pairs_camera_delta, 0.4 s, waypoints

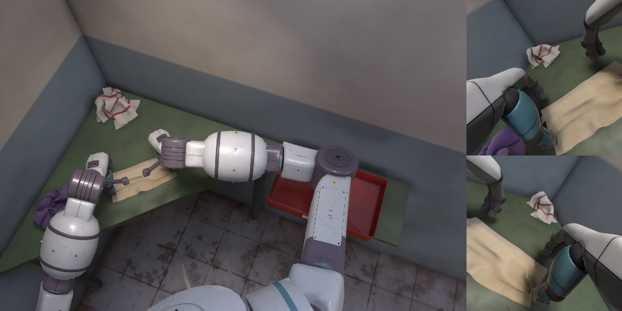R -234 3 1369, 1 42 91, -47 -80 38, 80, tips 21 8 154, 30 108 155, 6 108 155. L -412 74 1336, 1 43 90, 31 86 -41, 80, tips 22 -8 154, 30 -108 155, 6 -108 154. Base. Camera 1286, 0 -43 -90

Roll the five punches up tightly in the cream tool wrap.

R: position x=+0 y=+13 z=+26 rotation rx=+0.2 ry=-0.4 rz=+0.2 grip=+1 thumb thumb_x=+0 thumb_y=+0 thumb_z=+0 index index_x=+0 index_y=+0 index_z=+0 middle middle_x=+0 middle_y=+0 middle_z=+0 | L: position x=+0 y=+12 z=+27 rotation rx=+0.2 ry=-0.1 rz=+0.1 grip=+1 thumb thumb_x=+0 thumb_y=+0 thumb_z=+0 index index_x=+0 index_y=+0 index_z=+0 middle middle_x=+0 middle_y=+0 middle_z=+0 | base forward=+0 left=+0 turn_left=+0.0
